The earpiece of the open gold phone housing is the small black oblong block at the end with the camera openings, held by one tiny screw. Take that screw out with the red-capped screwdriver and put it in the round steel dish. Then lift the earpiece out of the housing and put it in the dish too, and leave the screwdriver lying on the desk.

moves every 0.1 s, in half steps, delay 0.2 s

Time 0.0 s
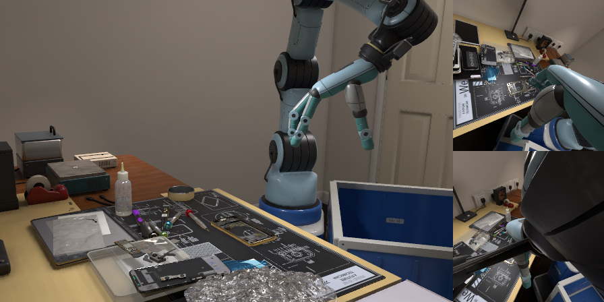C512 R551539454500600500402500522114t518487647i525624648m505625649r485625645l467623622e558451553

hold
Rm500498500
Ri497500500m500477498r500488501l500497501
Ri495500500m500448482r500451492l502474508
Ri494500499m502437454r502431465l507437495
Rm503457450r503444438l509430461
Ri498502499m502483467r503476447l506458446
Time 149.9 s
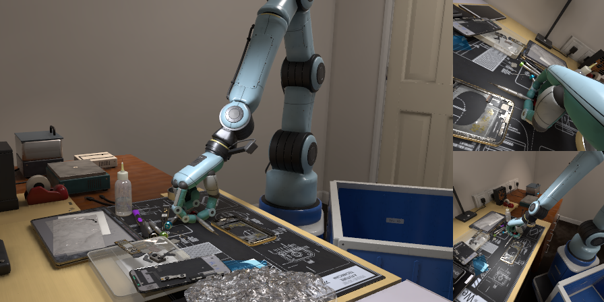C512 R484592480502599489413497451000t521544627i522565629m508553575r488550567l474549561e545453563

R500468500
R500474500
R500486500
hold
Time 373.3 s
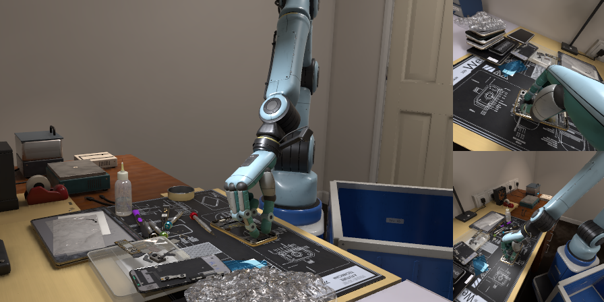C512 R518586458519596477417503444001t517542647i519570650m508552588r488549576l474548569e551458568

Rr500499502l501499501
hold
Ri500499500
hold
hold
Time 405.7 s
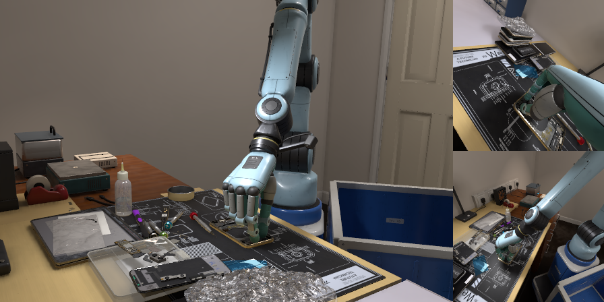C512 R517587453506599491445496417001t518542648i519571650m507552588r489547578l474546571e549455560

Rt500502499i501493499
Rt500506498i501493497m500500499r500501499l501500499
R500502500t500507498i501492497m500500496r500500497l501501497
Rr500500496
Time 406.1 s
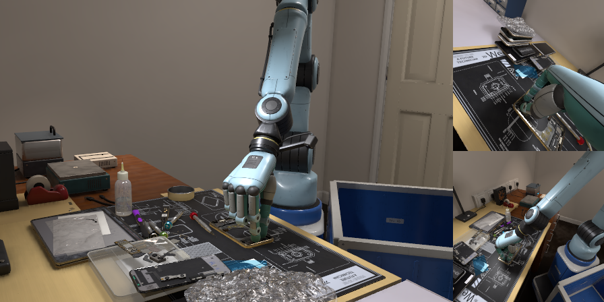C512 R517587453506599491445496417000t518543649i519567651m507552588r489547578l474546571e549455561

Rm500500496l500500497
Rm500500496r500500497l500500497
hold
Rm500500497r499501498l500501498
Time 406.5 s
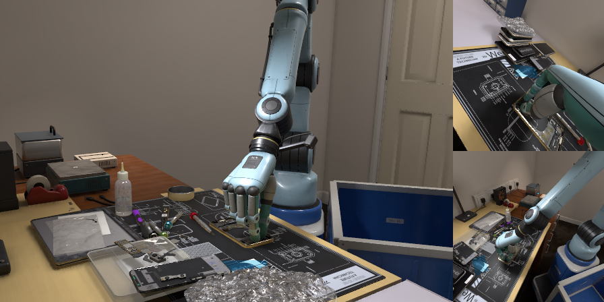C512 R517587453506599491445496417000t518543649i519568650m508552584r489547574l475547567e549455561

hold
hold
Rm500501499r500502498l500501499
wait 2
R500500500
R500498500
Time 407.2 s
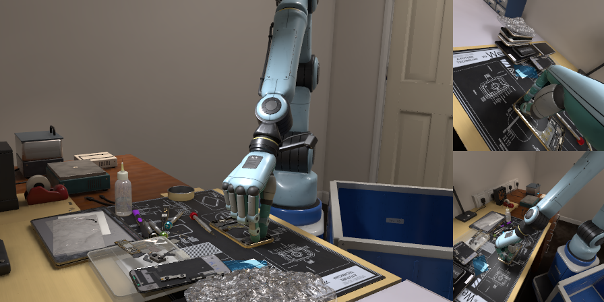C512 R517587453506599491445496417000t518543649i519568650m508553579r488550570l474549564e549455561

R500496500
R500494500
R500492500t500505498i501495498r500500501
R500492500m500499501l501499501
R500490500
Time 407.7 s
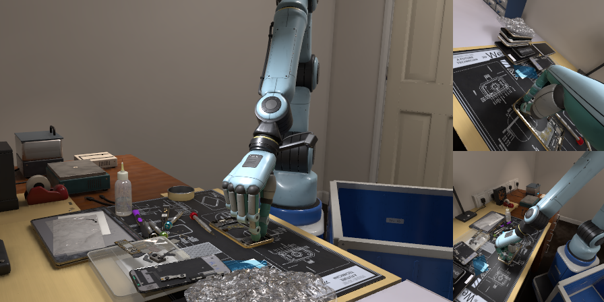C512 R517586453506599491445496417000t518543649i519566650m508553579r488550570l474549564e549454561

R500490500
R500492500
hold
hold
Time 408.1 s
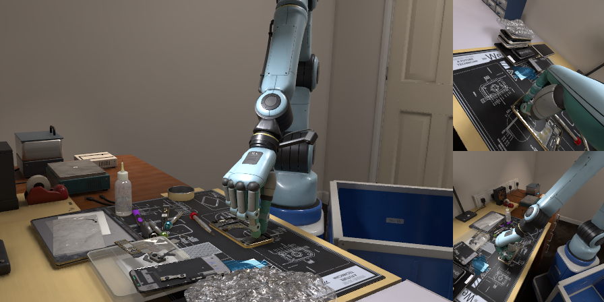C512 R517584453506599491445496417000t518543648i519566650m508552580r488550571l475548565e549453561

hold
R499488501500504500500
R497476506500508500500
R490462515500516500500
R480458532500522500500
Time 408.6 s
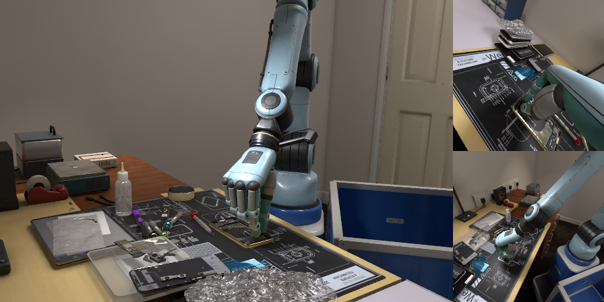C512 R517584454506599491445496417000t518543648i519566650m508552580r488550571l475548565e549452561

R469460548500528500500
R460468562501532499500
R454478570501532499500e519502564
R451484573500534500500e520508563
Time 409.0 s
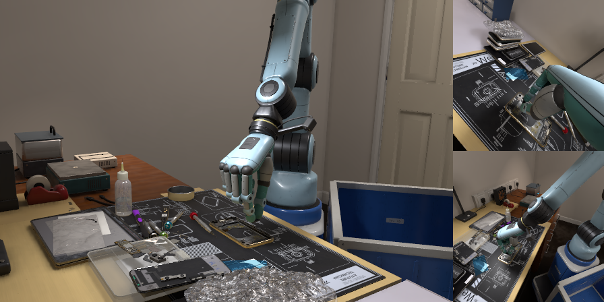C512 R514577458505599490435495424000t518543648i519566650m508552580r488550571l475548565e551448567

R451486576501534501500t501506498i501494498m500500501r500500501e522510559
R449490575501534501500t501507498m500501500e522510553
R449490575501534501500i501493498m500500499r500500499e522510548
R448494576501534501500l500500499
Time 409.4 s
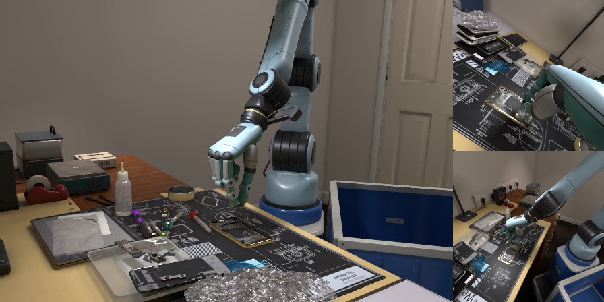C512 R506573471504599489421496439000t518543648i519566650m508552580r488550571l475548565e554449578

R448494576501534501500m500500499
R449496575501534501500e524512535
R449496575501534501500e526512531
R451498576503534500500e525512524
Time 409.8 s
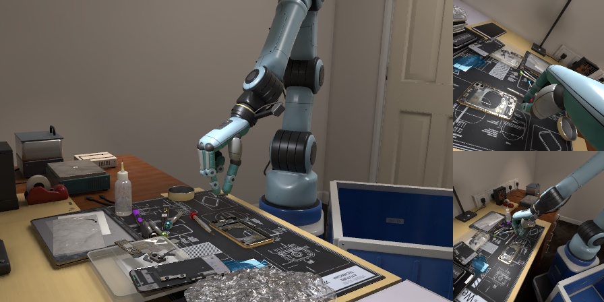C512 R497572484501599488410496456000t518543648i519566650m508552580r488550571l474548564e558450586

R449498575503534500500
R448500576501534501500
R448500576501534501500
R448502576501534501500
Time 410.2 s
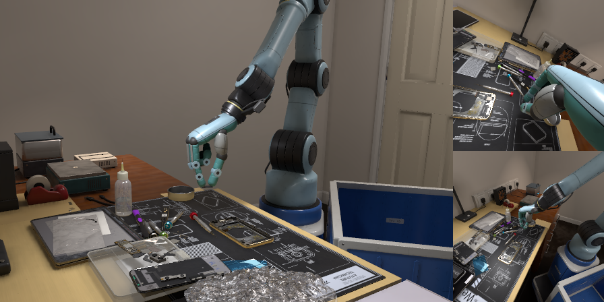C512 R488571497500599488403497475000t518543648i519566650m508553579r488550570l474548564e563452590

R449506575501534501500
R451512573501532501500
R454526570501524501500
R458540561e502514479
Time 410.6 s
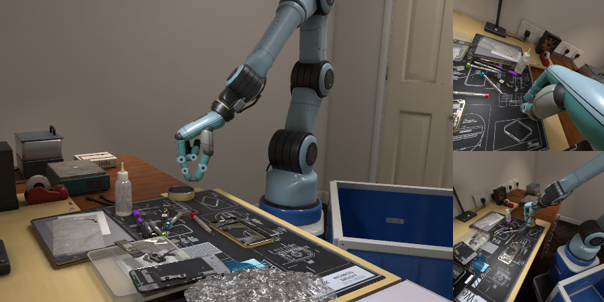C512 R479572510497599489400497495000t518543648i519566650m508553579r488550570l474548564e566453591

R472552543e492520477
R484554523501502501500
R494546508
R499532501i501494498
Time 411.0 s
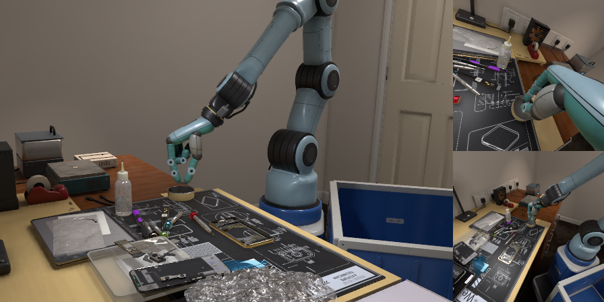C512 R472578521496599489400497505000t518543648i519566650m508553579r488550570l474548564e567454587

R500516500t500506499
Rm500500501r500500501l501500501
Ri500495498
hold
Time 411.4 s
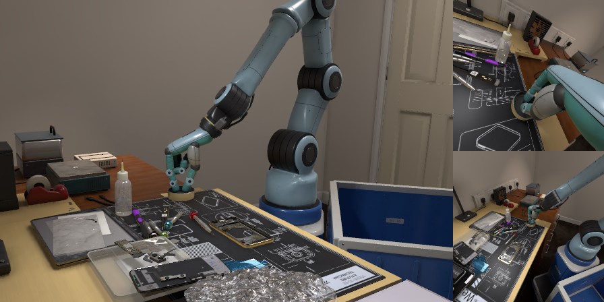C512 R471584522496599490400496506000t518543648i519566650m508553579r488550570l474548564e564456585

hold
R500502500
R500504500
R500508500
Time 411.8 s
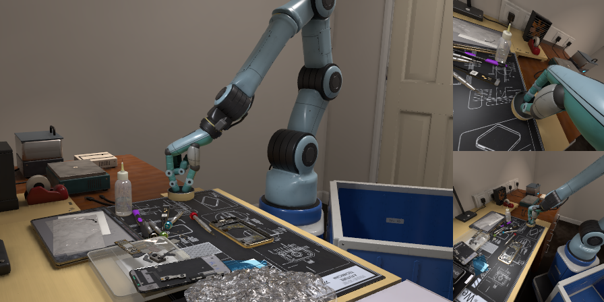C512 R471584522496599490400496506000t518543649i519566649m508553580r489550571l475548565e564456585

R500508500
R500508500
R500506500
hold
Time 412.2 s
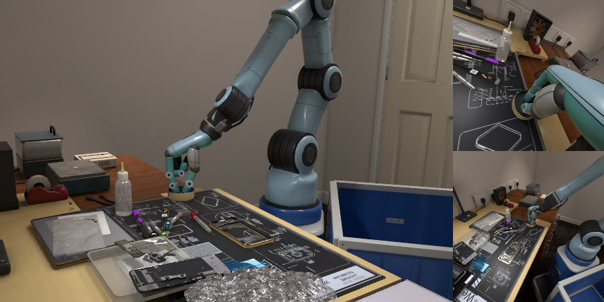C512 R471586522496599490400496506000t518543649i519566649m508553580r489550571l475548565e564457584

R500504500
R500506500
hold
R500500500
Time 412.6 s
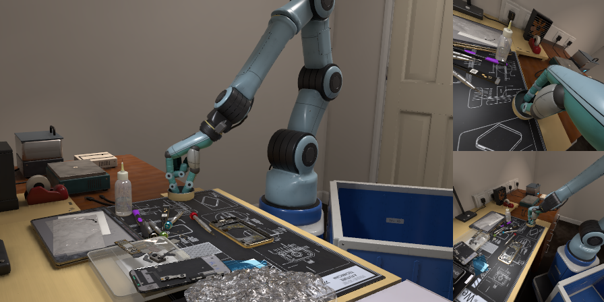C512 R471586522496599490400496506000t518543649i519566649m508553580r489550571l475548565e563457584

hold
hold
hold
hold
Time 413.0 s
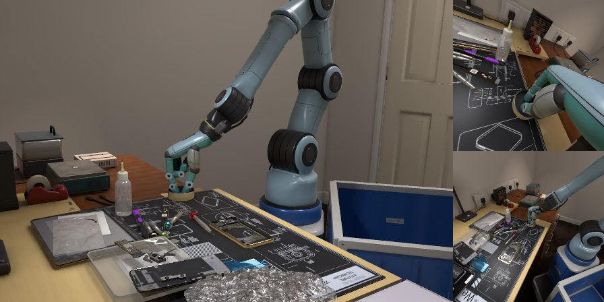C512 R471586522496599490400496506000t518543649i519566649m508553580r489550571l475548565e563457584

hold
Rm500499501
Rt501505499i501496499r500499501l500500501
Rt500502499i500499499m500500503r500499503l500500502
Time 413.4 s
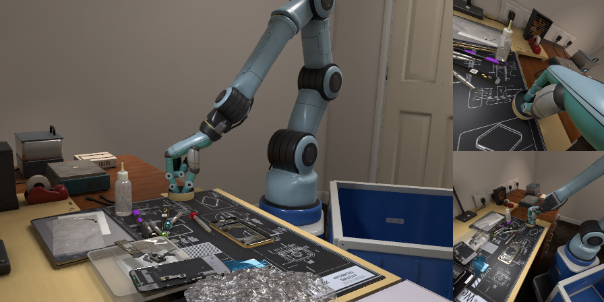C512 R471586522496599490400496506000t518543649i519566649m508553580r489550571l475548565e563457584

Rt500499500i500503500m500501504r500498504l501498504
Rt500498500i499504500m500501504r500498504l501498504
Rt500497499r500500502l500499503
Rm500500502r500500502
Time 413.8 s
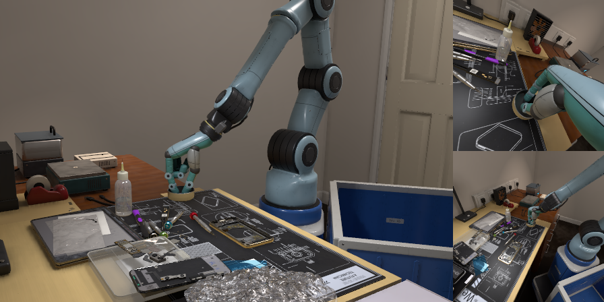C512 R471586522496599490400496506000t518543648i519568649m508553584r489548575l475546568e563457584

Rt500497500l500501501
Rt500499501m500499502r499500502
R500496500
R500490500t500501500
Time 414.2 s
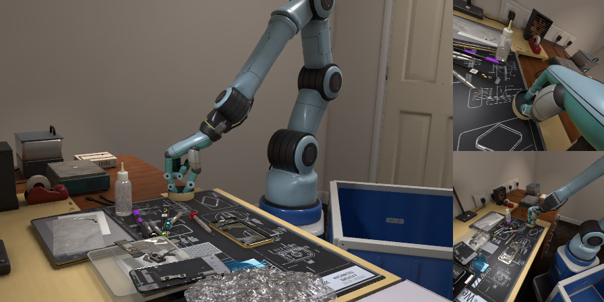C512 R471586522496599490400496506003t518540648i519571650m508553587r489547578l475546570e563457584

R500474500
R500456500
R499430499t500498500i500502500
R497408494t500499500i500500499
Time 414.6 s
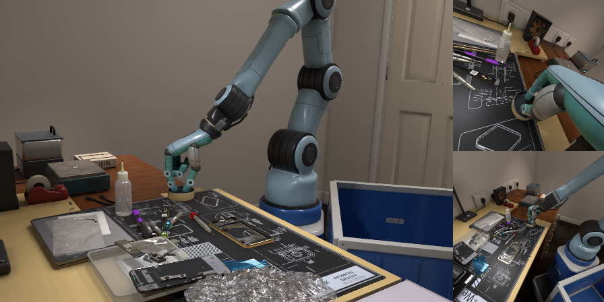C512 R471584522495599490400496506002t518541648i519571650m508552588r488547579l475547571e564456584

R499400490t500497500i499503500
R499406487t500499500i500501500
R499426487t500496500i499504500
R498446489t500496500i499504500
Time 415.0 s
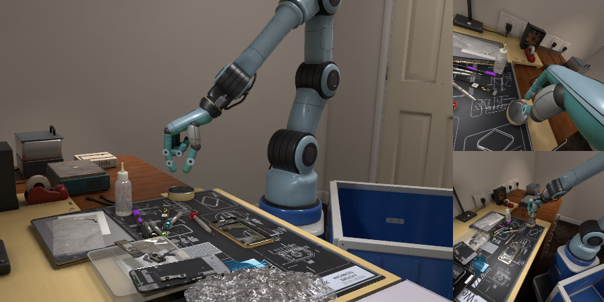C512 R470568521495599489400496506005t518539648i518572649m508552588r488547579l475547571e570453590

R497466491
R499482496i500502500
hold
hold
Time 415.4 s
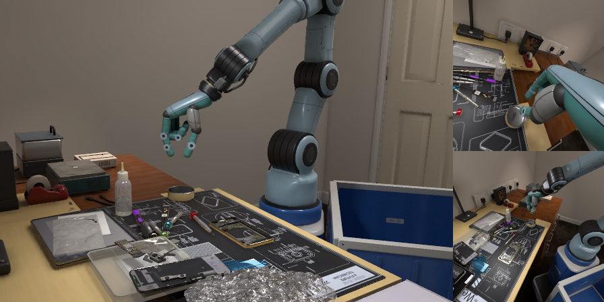C512 R470559519495599490400496506011t517535648i518576649m508552588r488547579l475547571e573453594

hold
R502486517
R503472535
R505458550
R504460548
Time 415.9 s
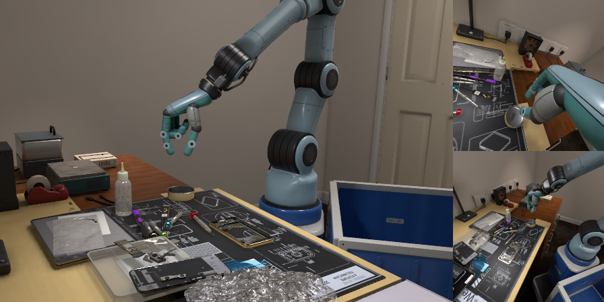C512 R470558520496599490400496506011t517535648i518576649m508552588r488547579l475547571e574453594

R504472534
hold
R501496504
hold
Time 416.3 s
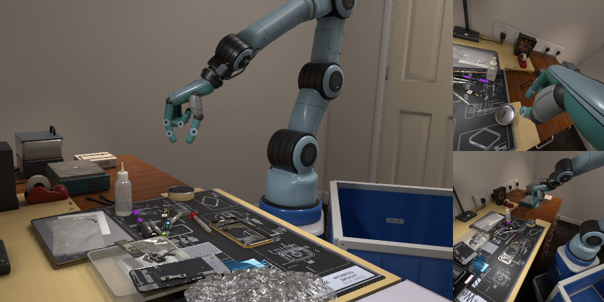C512 R471551528495599489400496506011t517535648i518576649m508552588r488547579l475547571e583455598

hold
hold
hold
hold
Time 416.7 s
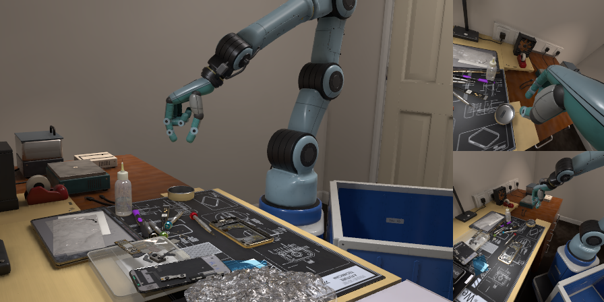C512 R471551528496599490400496506011t517535648i518576649m508552588r488547579l475547571e584455599

hold
hold
hold
hold
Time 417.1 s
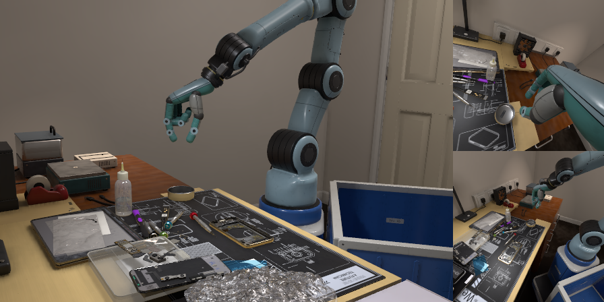C512 R471551528496599490400496506011t517535648i518576649m508552588r488547579l475547571e584455599

done
